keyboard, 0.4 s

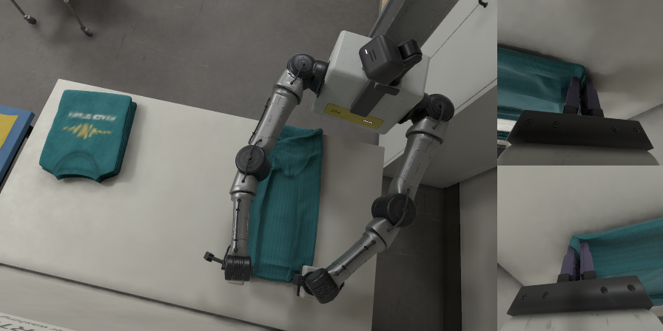R 2 1122 23, 0 100 1, 18 -1 98, 6. L 215 1119 -12, -18 98 8, -18 5 -98, 8. Base. Camera 1138, 3 94 34, 100 -3 0

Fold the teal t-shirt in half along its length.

R> r14 w2 k2 x1 L> d1 r13 w3 k2 x6
